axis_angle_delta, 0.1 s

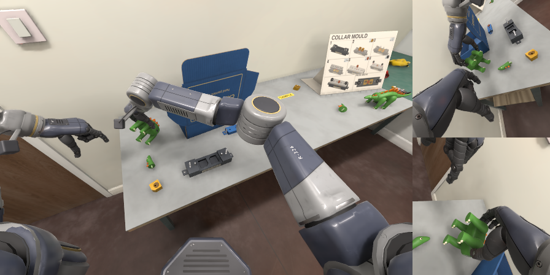R 550 254 914, 23 -9 -97, 48 88 3, 69, tips 13 5 124, 21 87 126, 4 91 126, -12 83 122, -28 85 109. L 423 400 920, 4 -2 -100, -66 75 -4, 53, tips 15 -1 125, 15 -95 125, 6 -43 74, -10 -41 66, -22 -39 60. Base. Head 0 49. Camera 112 4 1327, 66 0 -75, 0 -100 0

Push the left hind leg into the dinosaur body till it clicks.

right position: -3.2 -1.8 2.4; rotation: 0.47 -0.29 0.83 8.4; gripper: 5.4; thumb: 0.1 2.4 -0.2; index: -0.1 -1.4 0.0; middle: 0.1 -0.8 -0.1; ring: 0.0 0.1 0.0
left position: 0.0 0.0 0.1; gripper: 4.9; thumb: 0.1 -0.2 -0.1; index: 0.0 0.5 0.0; middle: 0.1 0.0 0.0; ring: 0.0 0.0 0.0; little: 0.0 0.0 0.0
base: 0.0 0.0 0.0
head: 0.1 0.1
